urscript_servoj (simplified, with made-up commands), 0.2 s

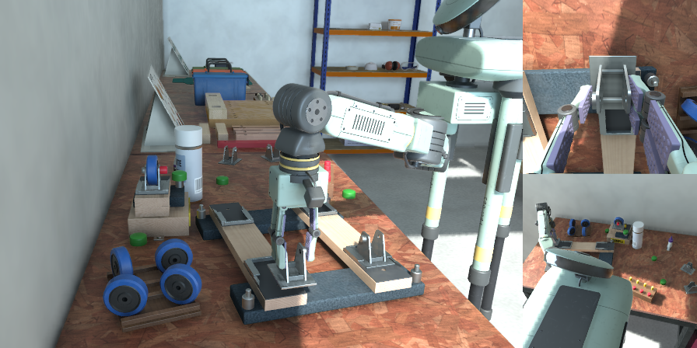R joints -66 107 86 37 -98 -106 109, 692 483 129, 0 -1 -100, 99 14 0, 42. Torso joints 616. Base. Camera 865 1224 513, -14 -94 -31, -99 14 3
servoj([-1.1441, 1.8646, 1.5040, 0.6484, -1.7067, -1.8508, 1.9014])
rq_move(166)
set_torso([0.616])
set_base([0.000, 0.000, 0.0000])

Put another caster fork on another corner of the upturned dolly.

servoj([-1.0944, 1.8407, 1.5352, 0.5454, -1.6841, -1.8197, 1.9302])
rq_move(185)
